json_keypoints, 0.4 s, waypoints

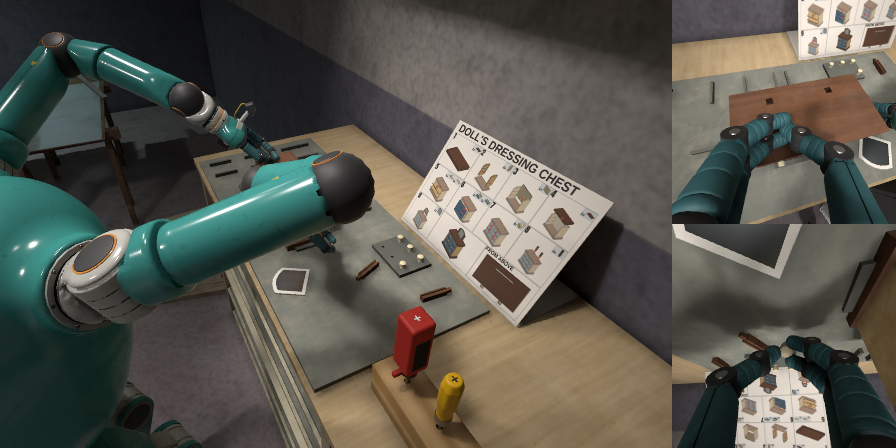R 509 -278 77, 48 -34 -81, 57 82 -1, 4, tips 0 -12 145, 12 10 146, -12 8 146. L 577 -58 198, 52 -50 -69, -69 -72 0, 0, tips 0 4 144, 12 -1 145, -12 0 145. Base. Camera -87 -716 689, 66 46 -60, 57 -82 0
{"right": {"points": [451.0, -237.3, 173.7, 502.0, -288.0, 76.9, 515.4, -268.3, 76.6], "thumb": [0.0, -11.7, 144.8], "index": [11.5, 10.4, 146.3], "middle": [-11.5, 8.1, 146.1]}, "left": {"points": [515.2, 2.0, 281.3, 570.5, -65.1, 198.0, 584.3, -50.6, 198.0], "thumb": [0.0, 3.8, 143.5], "index": [11.5, -0.8, 145.2], "middle": [-11.5, -0.3, 144.8]}, "base": [0.0, 0.0, 0.000]}

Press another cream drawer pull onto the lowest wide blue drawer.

{"right": {"points": [408.1, -195.6, 162.7, 477.7, -252.4, 82.6, 480.5, -234.3, 74.7], "thumb": [0.0, -6.9, 142.9], "index": [11.5, 6.4, 145.1], "middle": [-11.5, 6.0, 145.5]}, "left": {"points": [515.2, 2.1, 280.2, 570.5, -65.1, 197.0, 584.5, -50.6, 196.9], "thumb": [0.0, -10.1, 135.8], "index": [11.5, 10.2, 139.2], "middle": [-11.5, 10.7, 139.1]}, "base": [-0.2, 0.1, 0.000]}
